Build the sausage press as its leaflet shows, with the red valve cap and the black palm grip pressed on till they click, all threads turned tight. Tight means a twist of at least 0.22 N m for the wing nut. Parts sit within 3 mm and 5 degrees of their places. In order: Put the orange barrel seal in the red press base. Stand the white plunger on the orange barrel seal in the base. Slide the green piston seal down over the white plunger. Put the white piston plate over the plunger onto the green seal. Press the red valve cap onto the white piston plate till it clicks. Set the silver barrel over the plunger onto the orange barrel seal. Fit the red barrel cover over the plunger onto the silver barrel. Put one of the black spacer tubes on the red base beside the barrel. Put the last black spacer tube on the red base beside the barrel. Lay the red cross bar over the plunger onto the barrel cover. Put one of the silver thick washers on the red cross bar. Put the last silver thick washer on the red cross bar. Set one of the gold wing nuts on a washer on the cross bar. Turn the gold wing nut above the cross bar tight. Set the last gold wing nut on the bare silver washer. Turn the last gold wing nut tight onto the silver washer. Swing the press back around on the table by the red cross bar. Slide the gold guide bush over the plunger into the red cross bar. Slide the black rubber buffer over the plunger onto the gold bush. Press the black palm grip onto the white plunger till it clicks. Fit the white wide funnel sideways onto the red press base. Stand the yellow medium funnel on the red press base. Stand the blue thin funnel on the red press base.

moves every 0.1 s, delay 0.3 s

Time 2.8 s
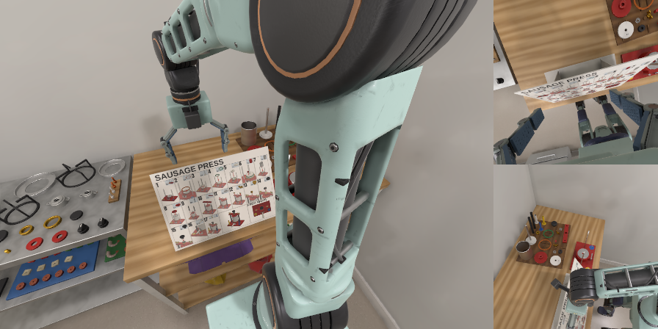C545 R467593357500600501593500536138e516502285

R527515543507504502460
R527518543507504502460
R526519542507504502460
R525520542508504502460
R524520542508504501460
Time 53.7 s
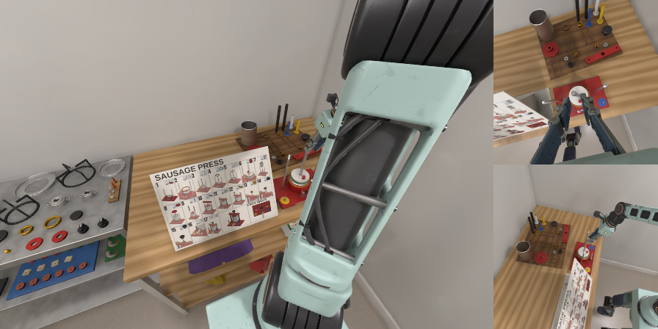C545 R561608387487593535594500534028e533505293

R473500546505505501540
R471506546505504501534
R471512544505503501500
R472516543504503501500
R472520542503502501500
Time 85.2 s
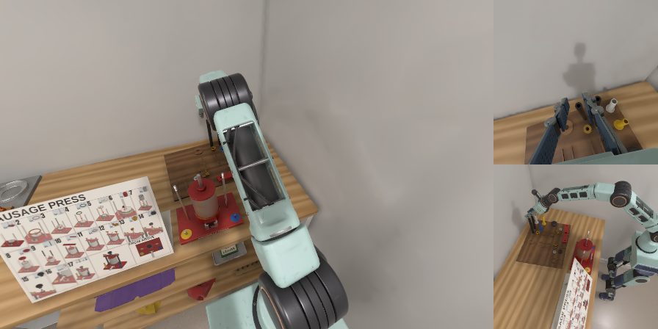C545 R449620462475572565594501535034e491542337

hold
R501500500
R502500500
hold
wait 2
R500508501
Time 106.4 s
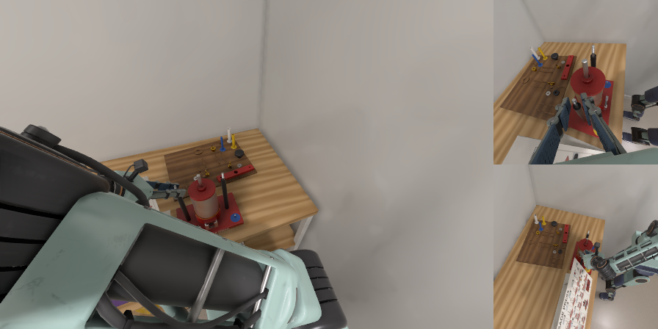C545 R443621346544572554577500436027e468520263

R518513548491509509500
R522522543492509509500
R526528540493509510500
R527532536494509510500
R527534533494507510500
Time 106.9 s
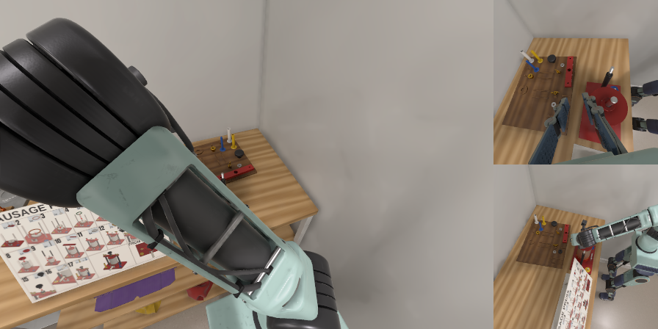C545 R452617369539585536569499427039e472517281

R527536531493506510500
R528536530494505511500
R529537529494504511500
R528537528494504511500
R527538528495503509500
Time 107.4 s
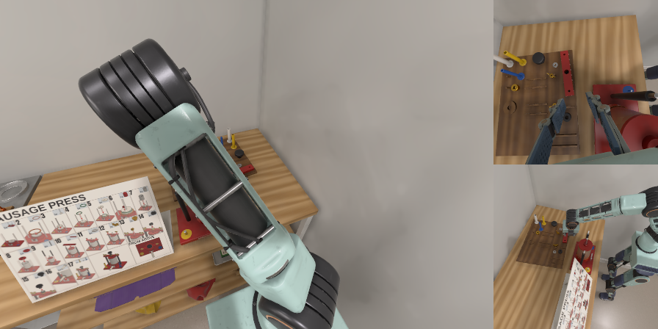C545 R466634388527594519557500418050e474524304

R526537526497503507500
R522531521498502505500
R516523515500501502500
R509514509
R503506503501500499500
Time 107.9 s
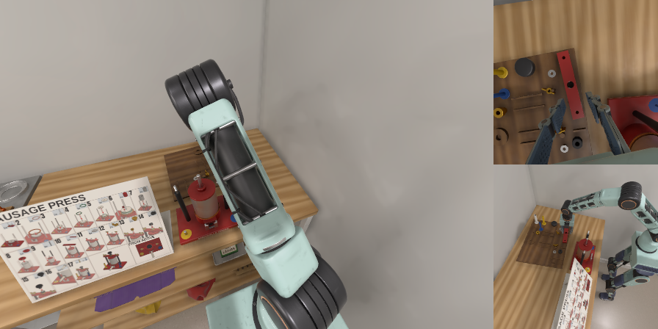C545 R481655404512599507550500414050e484536327

hold
hold
R502507502
R503514503500500499500
R502515502
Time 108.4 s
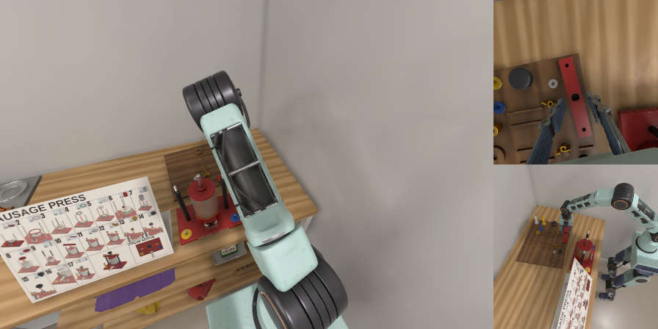C545 R485662408510599506549500413050e486541333

R500510501
R500506499
hold
R500501500
hold
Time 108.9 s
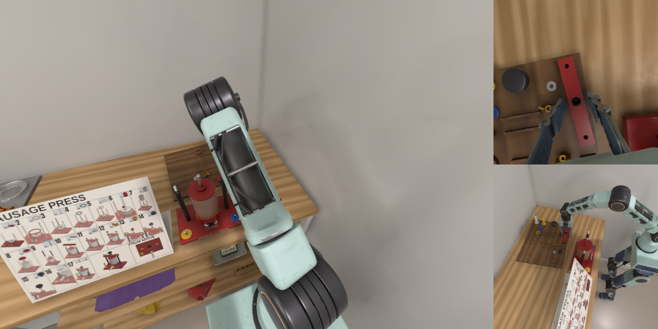C545 R486667409512599506549500413050e485544335

R500500500500500500473
hold
hold
hold
hold
hold
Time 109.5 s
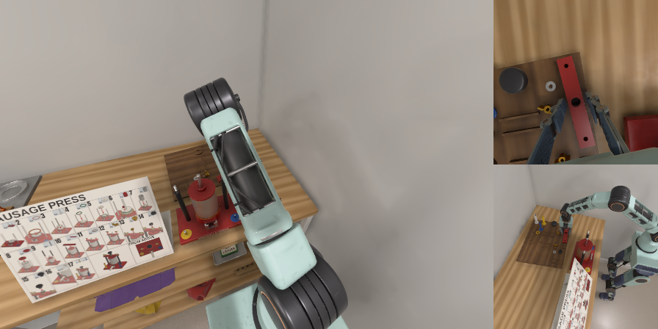C545 R486668409511599506549500413041e485545335

hold
hold
R498488496
R496475492500500501500
R494461487
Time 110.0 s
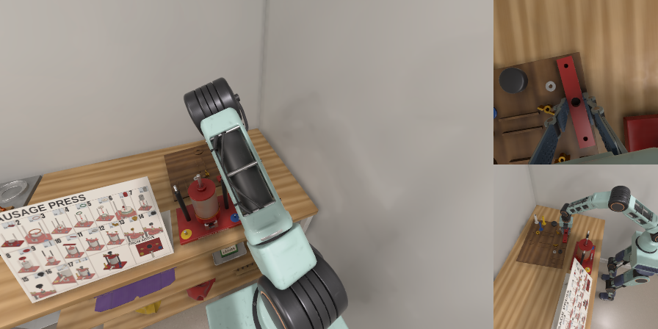C545 R486668409511599506549500413033e485545335

R493453482499501501500
R490448478
R489449475499502500500
R487452471499503500500
R486456469499503499500
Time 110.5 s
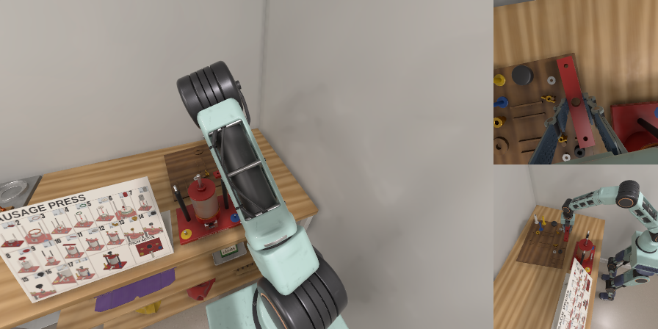C545 R484653404510599507549501413033e486534327

R484458467500504498500
R483459464501504497500
R483461463501503497500
R482462462500503497500
R481464460500504497500
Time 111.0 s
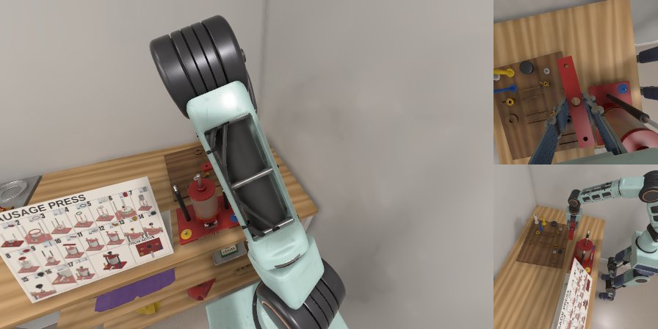C545 R478630390511599506545500411033e488518308

R481468459500503498500
R480473457500503499500
R481480458499503500500
R485491466499502500500
R490498477499502500500
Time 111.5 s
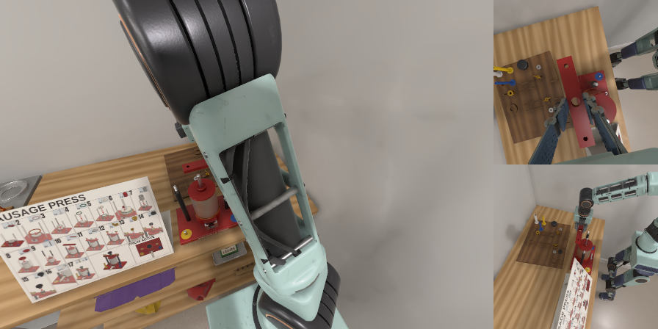C545 R468609367516598507539500408033e494508289

R494500488
hold
R500500500
R500500500
hold
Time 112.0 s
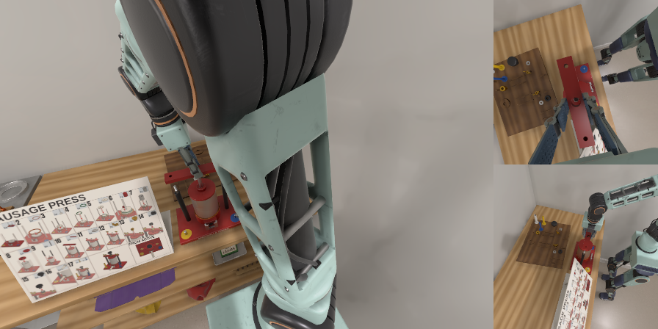C545 R461604352517598506536500407033e500505282

R500504500
R500510501
R500513501
R500513500
R500512500500499500500
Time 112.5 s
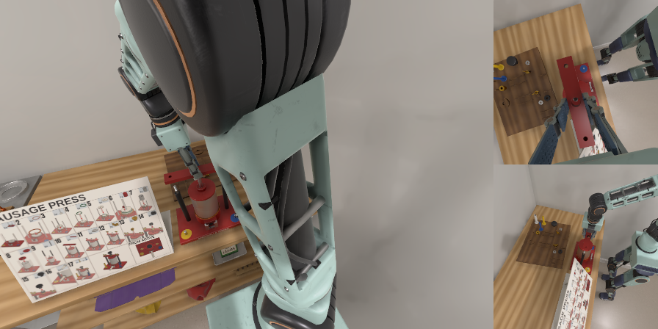C545 R461605351517598506535500406033e499505282

R500512500
R500511500
R500510500
R500509500
R500509500
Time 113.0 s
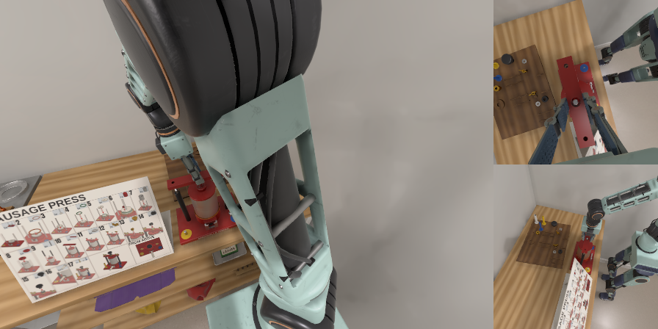C545 R461612352517598506536499407033e496506283

R500509499
R500509500
R500509500
R500508500
R499504500
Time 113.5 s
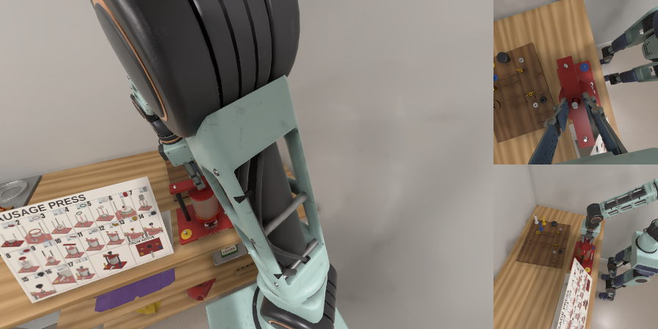C545 R461617351517598506536499407033e494507284

R500501499
hold
hold
R500501500500500500510
hold
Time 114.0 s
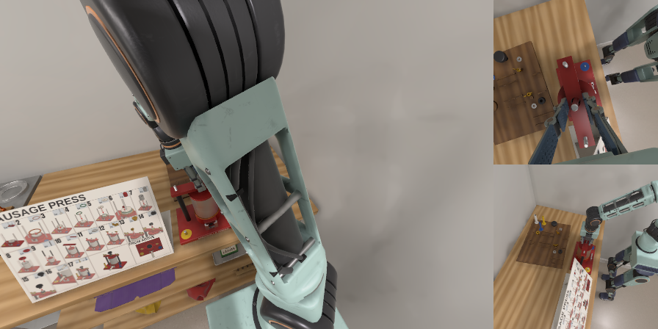C545 R461621352517598506536500407033e493508285

hold
hold
R500498500
R498488499500495500500
R496476499499490501500
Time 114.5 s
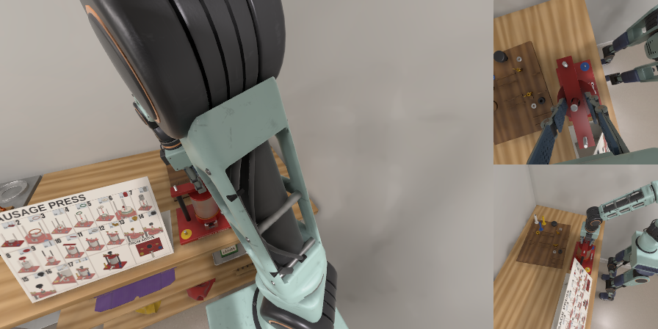C545 R461621351517598506536500407044e493508285

R494468498499486502500
R493465500499482502500
R490469503499481501500
R486476507499481501500
R481484513499481501500
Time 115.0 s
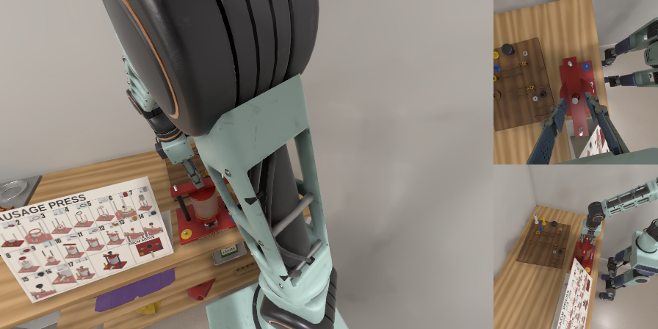C545 R459612351515599508548500412044e498505283

R479489517498481501500
R478495520498481501500
R478501522499481501496
R480506522499481501500
R483510521499481501500
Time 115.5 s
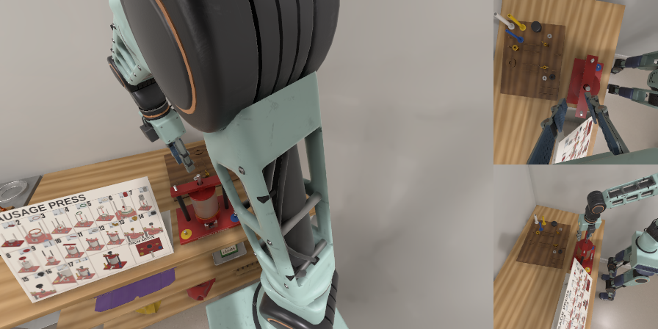C545 R451600356509599509576499435044e498506284

R486515521500481501500
R488518520500481501500
R490521519500481501500
R492523519501481500500
R493525518501481500500
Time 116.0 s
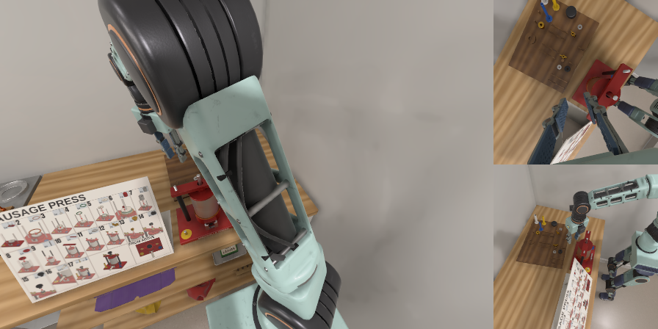C545 R441604367504599509594499466040e489511293

R494526517501481500500
R495528517500481501500
R496528517500481501500
R497528517500481500500
R498528516500481500500
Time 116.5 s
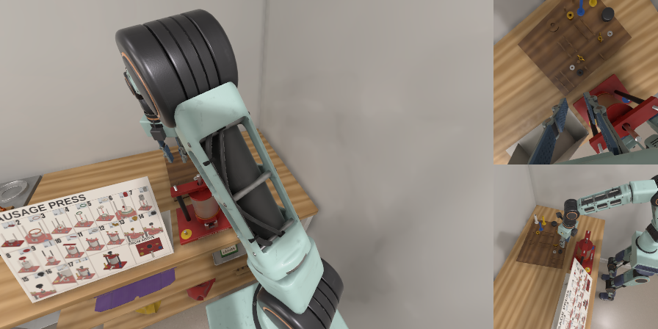C545 R436617377501599510600499502040e484517303

R499528516499480500500
R500528515499481500500
R501528514499481499500
R503528512498481499500
R505528512498481499500
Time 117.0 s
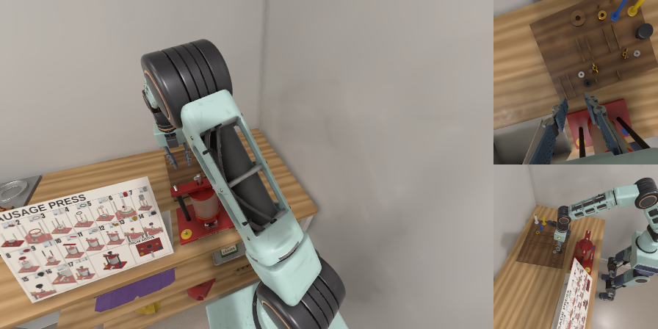C545 R435632386497600508593500537040e482526315

R505528512498481498500
R504528512498481498500
R504527512498482498500
R504527513499482498500
R503526513499481499500
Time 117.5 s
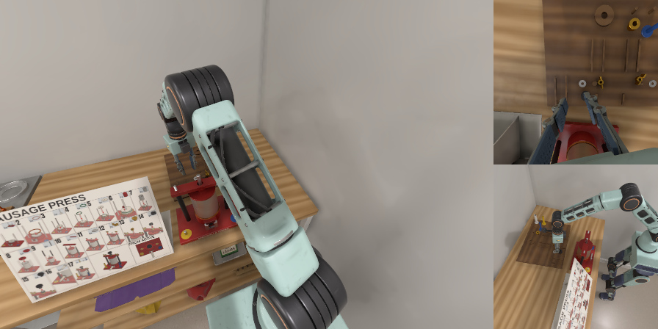C545 R436648393498600503574500568040e481536327

R502523511500483499500
R502518509500487499500
R501510504500493500500
hold
R500499500
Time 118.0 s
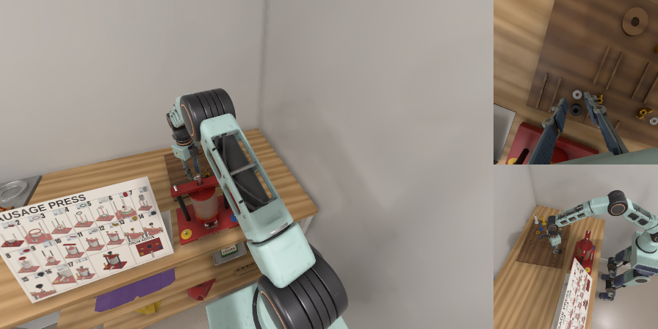C545 R438662400500600500547500588040e481549336

hold
R500501500
R500505499
R500509499
R499510499
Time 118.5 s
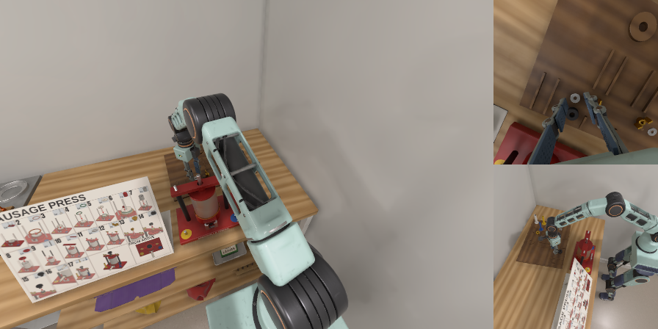C545 R438664401500600500541500591040e481552337

R500508500
R500504500
R500502500
R500501500500500500479
hold
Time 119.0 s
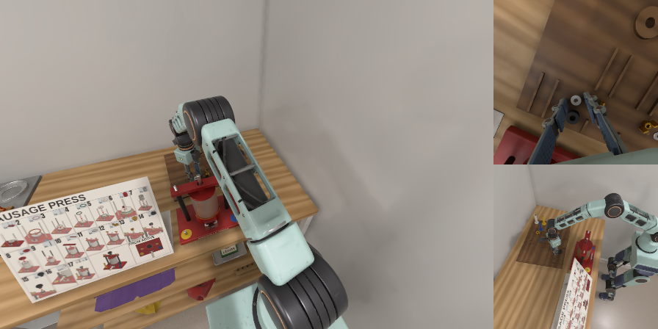C545 R438668400500600500541500591040e481553338

hold
hold
hold
hold
hold
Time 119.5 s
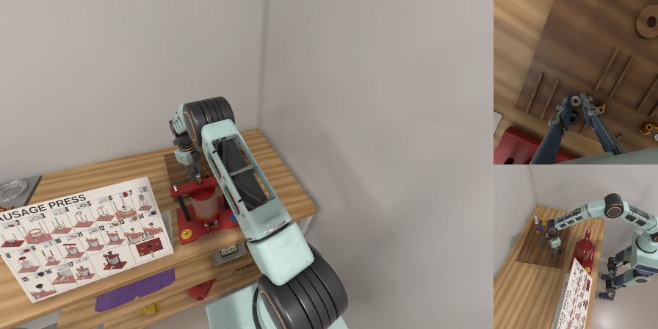C545 R438669401500600500541500591023e481554338

hold
R502489498500502500500
R504477495500504499500
R509465489499508498500e501474484
R513460483499512498500
R517457480498515498500
R520458479497515497500
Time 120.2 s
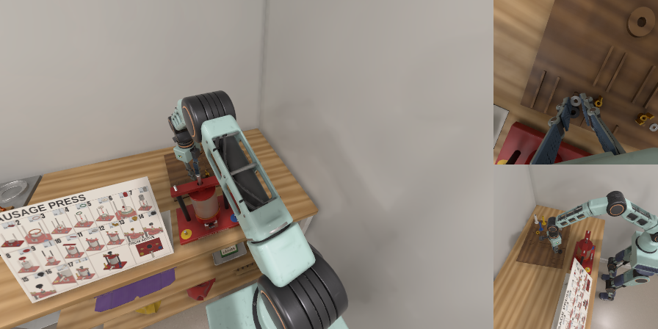C545 R439664400501600500544500590023e481550336

R522458478497515497500
R522458476498515498500
R523459475498514498500
R523462475498513499500
R526465474500513500500
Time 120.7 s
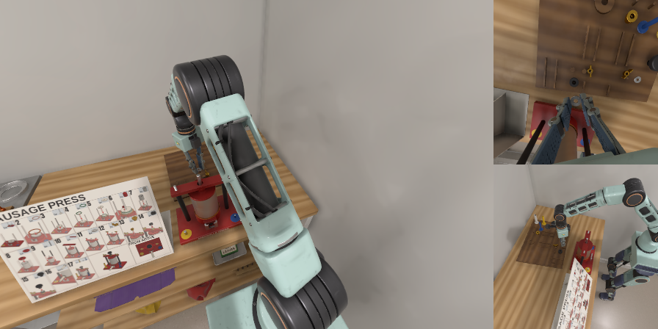C545 R450639388504600496567500574023e486531324

R529468472501512501500
R531470471502512502500
R532472471503513502500
R531477470502512501500
R530483471501511500500
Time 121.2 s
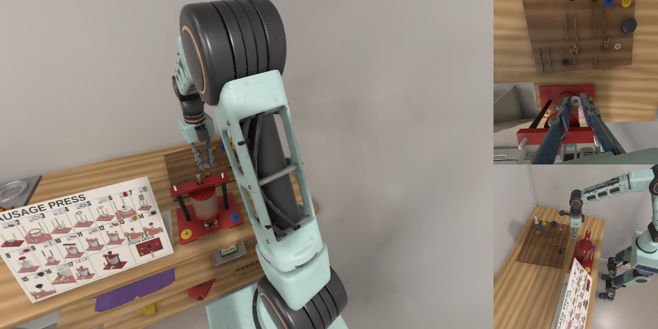C545 R464620374502600497583500556023e497514308

R523491478500509499500
R516497485499507499500
R508500492
hold
hold
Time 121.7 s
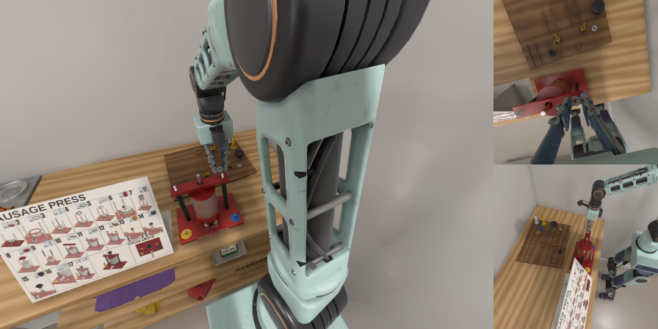C545 R478611361500600501592500539023e511504288

hold
hold
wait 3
R500505502
R500510502499500500500
R500512502
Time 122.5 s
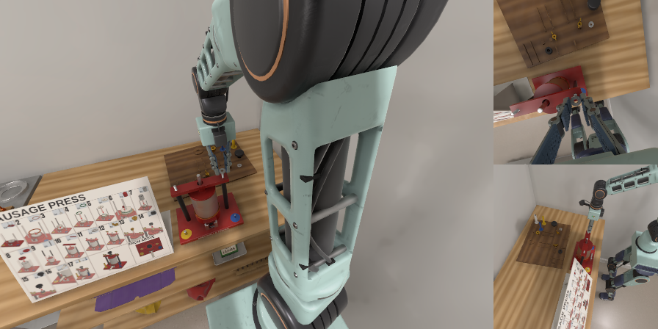C545 R480610359501600500593500536023e512503286

R500511501
R500510500
R500509500
R500505500
R500502500
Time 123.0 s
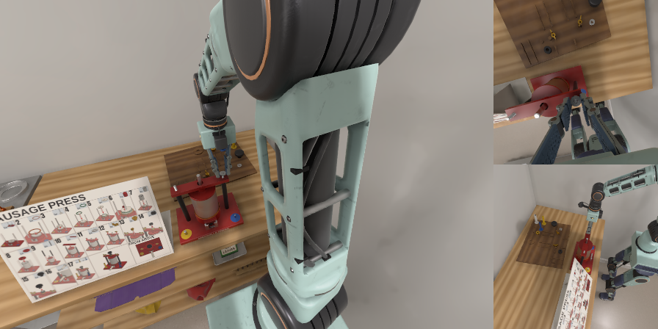C545 R480615359501600499593500536023e511504289

hold
hold
R500500500500500500510
hold
hold
hold
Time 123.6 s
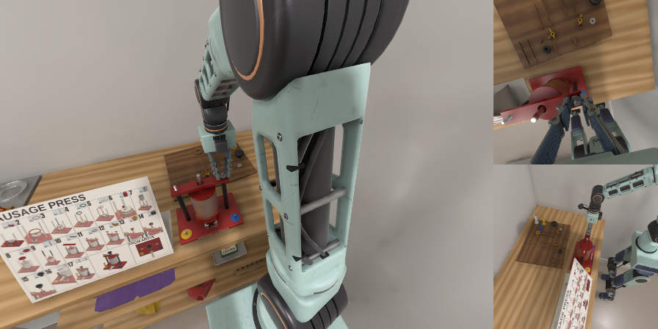C545 R480617359500600499593500536023e510504290

R500495503
R499486510499501500500
R499484523
R500492538499502499500
R502505546500502499507
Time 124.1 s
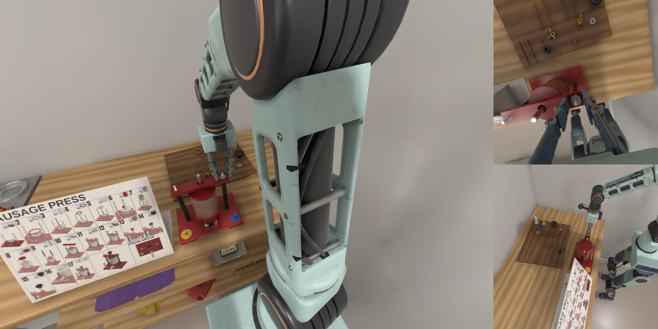C545 R480617360500600499593500536033e510504290

R505517548501503500500
R508525546503504501500
R510529543504504501500
R511533542504504501500
R510535539503503501500
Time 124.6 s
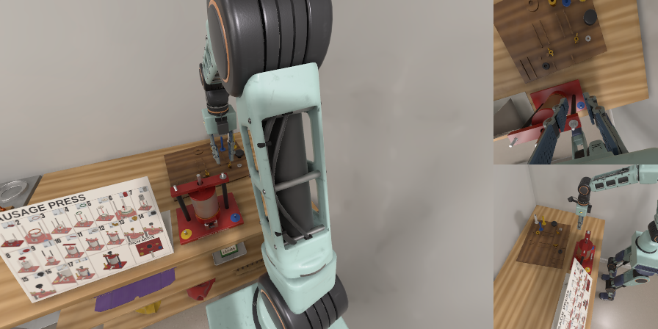C545 R480616379501600497595500532040e505510304

R510538538502503501500
R509539535501502500500
R508541534500502500500
R507542533500502500500
R507541532500501499500
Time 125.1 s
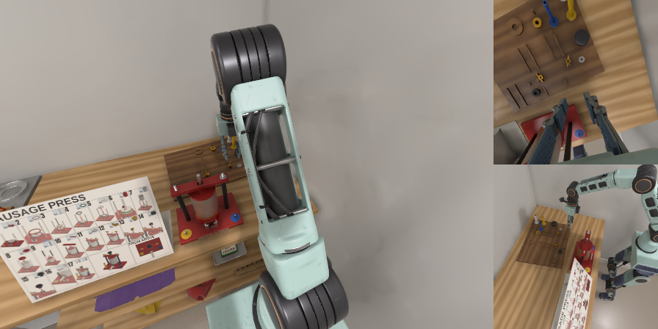C545 R485633401500600501597500526040e501523323

R507539532500501499500
R506533528
R505524521
R502513513501500501500
hold
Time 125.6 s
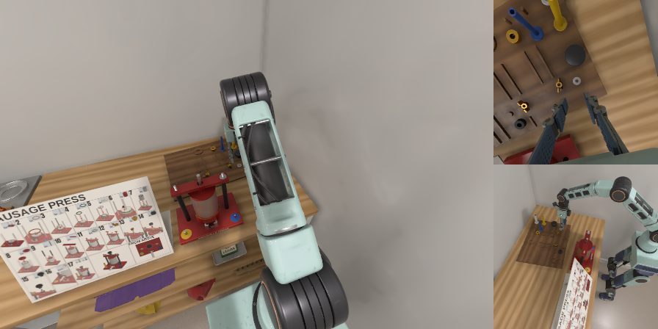C545 R489653417501600499597499524040e500545342

hold
hold
R500500500
R500504501
R499510501
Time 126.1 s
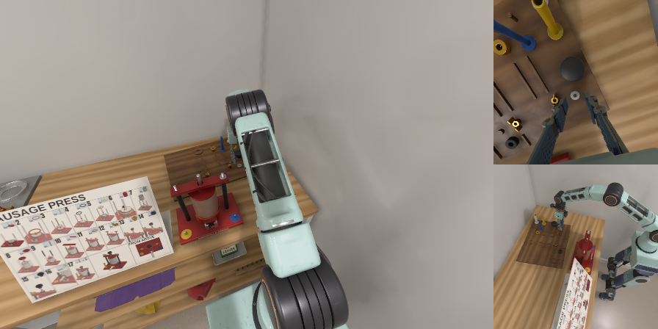C545 R491662425500600499597500523040e501554347

R499515501
R499515501501499500500
R500512500
R500509499500500500500
R500506500
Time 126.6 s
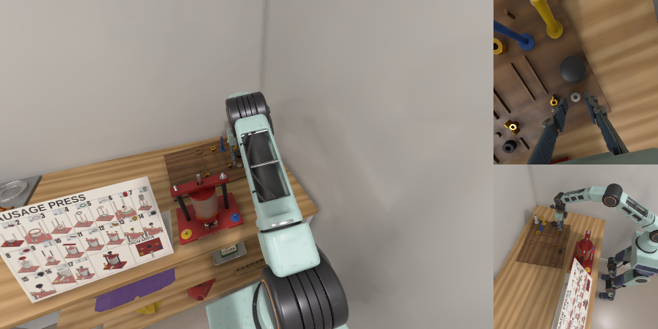C545 R490666425500600499597500523040e501556348

R500503501
hold
hold
R500503500500500500479
hold
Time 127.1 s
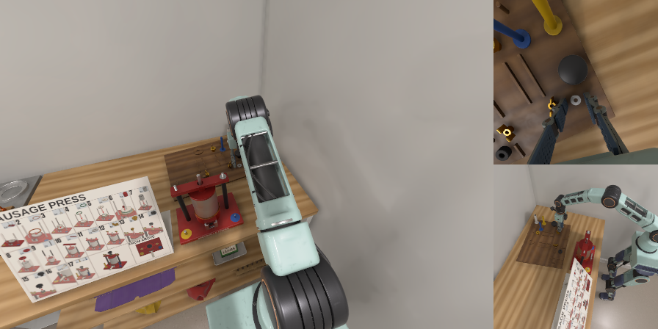C545 R490669426500600500597500524040e501558349

hold
hold
hold
hold
R498491497
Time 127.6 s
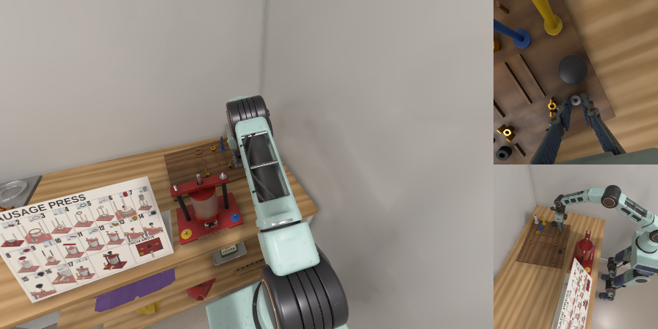C545 R490670425500600499597500524022e501558349

R495479493501500500500
R489466484501499500500
R484462475500498500500
R479461469500496500500
R478463466500495500500
R477466465499494499500
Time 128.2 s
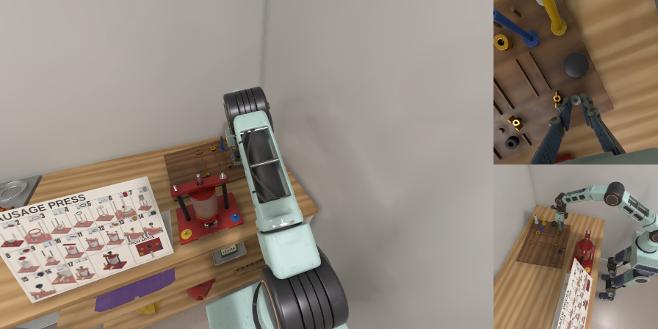C545 R488662422500600501597500524022e500550345

R477467464499494499500
R476468463499494500500
R476468462499493500500
R477470462499493500500
R476472461499494500500
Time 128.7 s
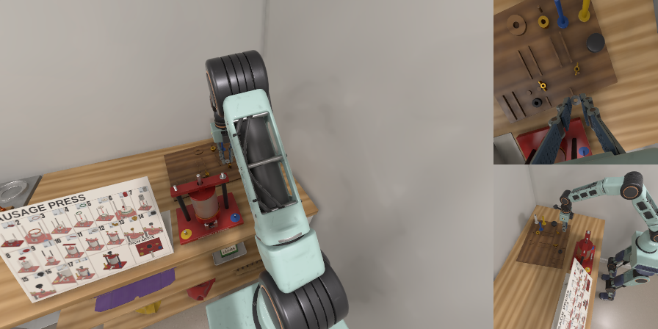C545 R477642404500600502594499533022e497529328

R476472459499494500500
R476474460499494500500
R475475459499494500500
R475475459498494500500
R475476458498494499500
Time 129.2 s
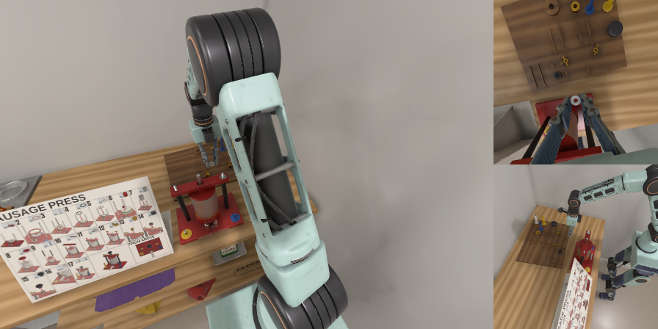C545 R464626383500600502590499544022e497516310

R476479459498495499500
R475484458498495499500
R476488459498495500500
R481495468499496500500
R488499478
